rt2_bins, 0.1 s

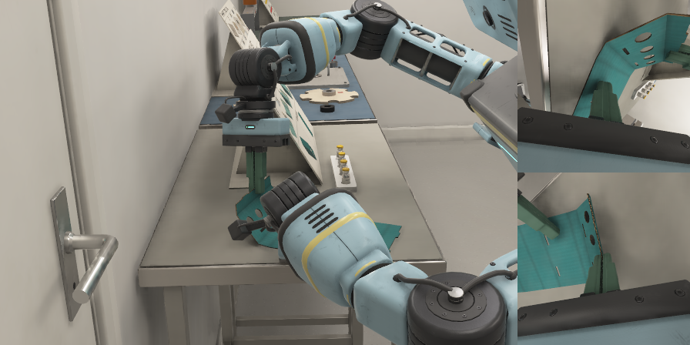R 594 -118 910, 3 23 -97, 93 -37 -6, 1. L 531 -23 855, -2 -80 -61, -3 -60 80, 0. Base. Camera 550 1016 1341, 3 -94 -34, -100 -2 -4

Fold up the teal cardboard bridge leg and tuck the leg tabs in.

0 130 127 124 124 116 127 255 128 128 128 128 128 128 255 128 128 128
